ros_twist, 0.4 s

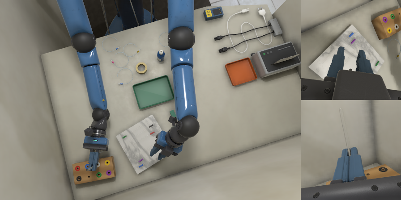R 844 -196 124, 97 -17 15, -18 -98 0, 4. L 814 68 138, 41 -50 -76, -50 -82 27, 27. Base. Camera 749 57 1042, -17 1 -98, 10 100 -1

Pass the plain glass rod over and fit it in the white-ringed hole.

right_twist: {linear: {x: -0.002, y: 0.000, z: -0.004}, angular: {x: 0.00, y: 0.00, z: 0.00}}
right_gripper: {position: 0.000}
left_twist: {linear: {x: -0.001, y: 0.000, z: -0.008}, angular: {x: 0.00, y: 0.00, z: 0.00}}
left_gripper: {position: 0.027}
cmd_vel: {linear: {x: 0.000, y: 0.000}, angular: {z: 0.000}}
